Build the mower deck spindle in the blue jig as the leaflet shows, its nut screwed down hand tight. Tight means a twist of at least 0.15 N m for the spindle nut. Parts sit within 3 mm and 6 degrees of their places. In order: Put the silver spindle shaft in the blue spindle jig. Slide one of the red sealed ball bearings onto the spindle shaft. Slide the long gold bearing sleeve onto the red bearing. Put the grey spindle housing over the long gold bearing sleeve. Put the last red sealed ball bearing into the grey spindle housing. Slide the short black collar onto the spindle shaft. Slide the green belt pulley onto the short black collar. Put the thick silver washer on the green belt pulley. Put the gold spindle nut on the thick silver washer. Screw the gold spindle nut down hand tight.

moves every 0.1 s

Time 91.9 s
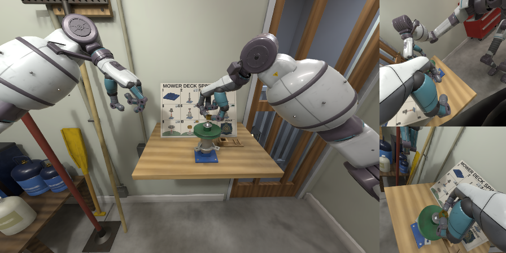C528 R518552361494600498438497579009t524537633i526577635m509556579e623564304 L447542355500600500403500524023t524472633i525411635m509446593e366549295

R494503496499498501500
hold
hold
hold
R500502501
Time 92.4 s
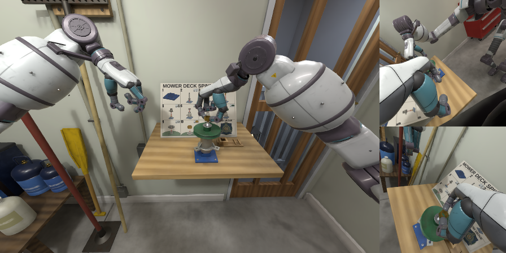C528 R517552360493600498438497578009t524537633i526577635m509556579e622565304 L447542355500600500403500524023t524472633i525411635m509446593e366549295

R501505501
R501507501
R500507500
R500506500
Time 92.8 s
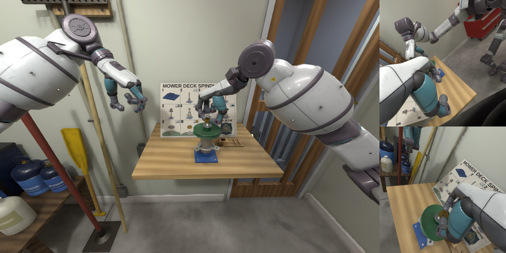C528 R517555360493600498438498578009t524537633i526577635m509556579e623566303 L447542355500600500403500524023t524472633i525411635m509446593e365549295

R500506500
hold
hold
hold
